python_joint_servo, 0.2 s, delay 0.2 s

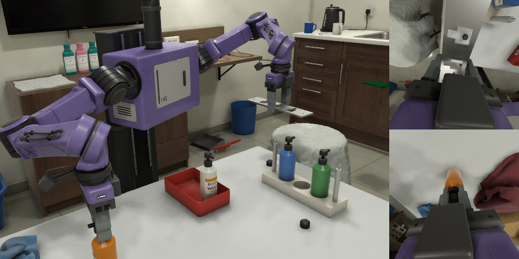R joints 147 109 47 102 28 132 67, 371 -570 135, 0 0 -100, 89 -46 0, 23. L joints 130 50 58 115 -37 -97 66, 444 189 210, -1 0 -100, -34 -94 0, 58. Torso joints 623. Base. Camera 895 -959 594, -54 76 -36, 82 57 -3
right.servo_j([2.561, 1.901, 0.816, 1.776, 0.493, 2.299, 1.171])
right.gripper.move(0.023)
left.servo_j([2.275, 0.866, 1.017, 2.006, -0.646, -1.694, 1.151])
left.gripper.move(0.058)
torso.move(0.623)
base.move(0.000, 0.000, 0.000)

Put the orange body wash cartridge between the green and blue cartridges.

right.servo_j([2.523, 1.867, 0.883, 1.778, 0.503, 2.347, 1.040])
right.gripper.move(0.000)
left.servo_j([2.277, 0.869, 1.017, 2.008, -0.645, -1.695, 1.151])
left.gripper.move(0.048)
